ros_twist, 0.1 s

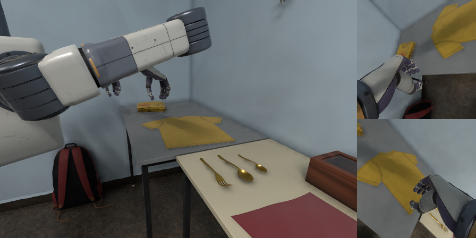R 535 -27 989, 0 0 -100, 97 -26 0, 28, tips 16 25 124, 21 68 125, 4 69 125, -12 71 122, -27 73 109. L 516 318 965, -1 0 -100, -100 3 1, 27, tips 16 -29 123, 21 -70 124, 4 -73 125, -12 -74 122, -28 -76 109. Camera -11 -629 1142, 72 62 -31, 65 -76 0

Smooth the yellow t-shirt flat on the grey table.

right_twist: {linear: {x: -0.011, y: -0.102, z: -0.096}, angular: {x: 0.02, y: -0.01, z: -0.31}}
right_gripper: {position: 0.032}
right_thumb: {thumb_x: 0.000, thumb_y: 0.000, thumb_z: 0.000}
right_index: {index_x: 0.000, index_y: 0.010, index_z: 0.004}
right_middle: {middle_x: 0.000, middle_y: 0.009, middle_z: 0.006}
right_ring: {ring_x: 0.000, ring_y: 0.000, ring_z: 0.000}
right_little: {little_x: 0.000, little_y: 0.000, little_z: 0.000}
left_twist: {linear: {x: 0.106, y: -0.144, z: -0.075}, angular: {x: 0.00, y: 0.00, z: 0.00}}
left_gripper: {position: 0.038}
left_thumb: {thumb_x: -0.002, thumb_y: 0.016, thumb_z: 0.001}
left_index: {index_x: 0.000, index_y: -0.011, index_z: -0.003}
left_middle: {middle_x: 0.000, middle_y: 0.000, middle_z: 0.000}
left_ring: {ring_x: 0.000, ring_y: 0.000, ring_z: 0.000}
left_little: {little_x: 0.000, little_y: 0.000, little_z: 0.000}
